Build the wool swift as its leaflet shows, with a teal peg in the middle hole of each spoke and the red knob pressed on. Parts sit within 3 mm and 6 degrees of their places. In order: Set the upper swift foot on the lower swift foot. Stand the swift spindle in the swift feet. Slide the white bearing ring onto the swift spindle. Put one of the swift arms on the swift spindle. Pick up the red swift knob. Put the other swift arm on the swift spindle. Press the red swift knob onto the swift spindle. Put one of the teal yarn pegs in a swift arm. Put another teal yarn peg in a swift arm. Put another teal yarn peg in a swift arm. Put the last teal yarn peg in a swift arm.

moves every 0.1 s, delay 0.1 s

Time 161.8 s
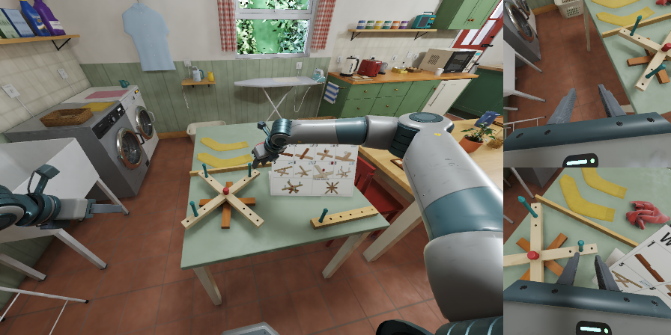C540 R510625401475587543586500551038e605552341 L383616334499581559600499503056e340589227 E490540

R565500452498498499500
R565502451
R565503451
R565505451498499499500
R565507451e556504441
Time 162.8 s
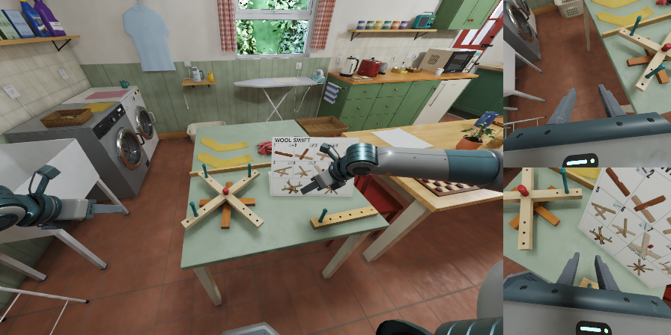C540 R559628366475588540585500553038e651554300 L383617334498581559600499503056e340590228 E490540

R539522469
R525518481
R513511489
hold
hold
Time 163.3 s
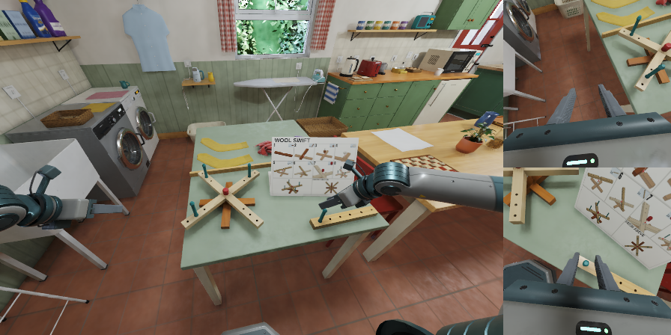C540 R574636355475589539584500554038e659557283 L383617335498581559600499504056e340590228 E490540

hold
hold
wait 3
R499499500
hold
hold
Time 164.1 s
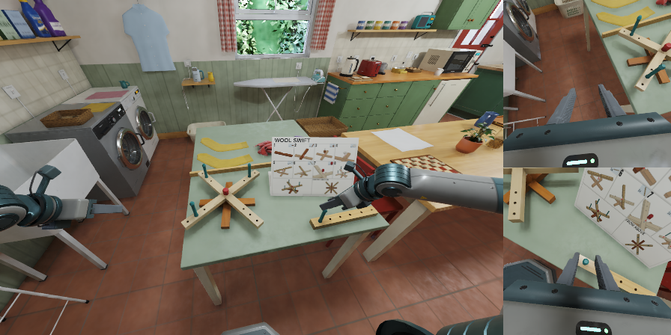C540 R574636355475589538584500554038e660557282 L383617334498581559600499504056e340590228 E490540

hold
hold
R500513499500499500500
R500528498
R500543498
R500549498
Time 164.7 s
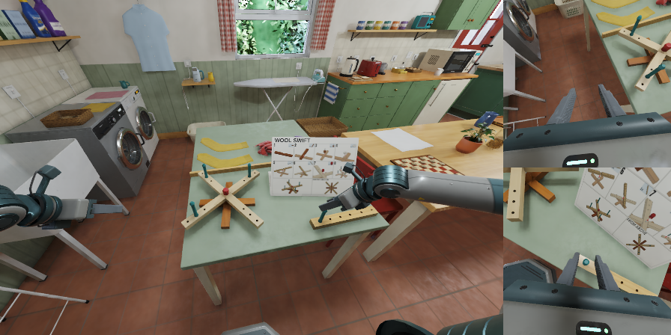C540 R574639355475589538584500555038e659558283 L383617335498581559600499504056e340590228 E490540

R500546499
R500538498
R500525498500500500500
R500513498
hold
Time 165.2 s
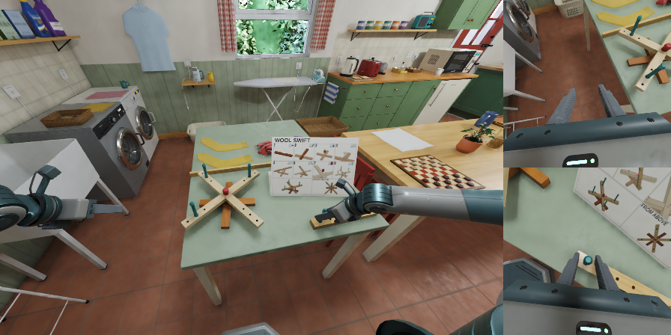C540 R574656355475589538583500555038e657562287 L383617334498581559600499504056e340590228 E490540

R500501499500500500462
hold
hold
hold
hold
